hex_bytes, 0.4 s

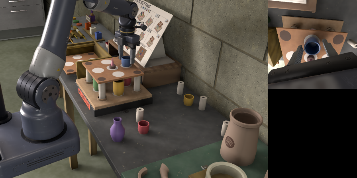R -15 583 1312, 0 100 0, 73 0 -68, 60. Base. Camera 760, 1 49 87, 100 -3 0

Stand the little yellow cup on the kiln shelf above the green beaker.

8778F75877FD7FE889622800800800
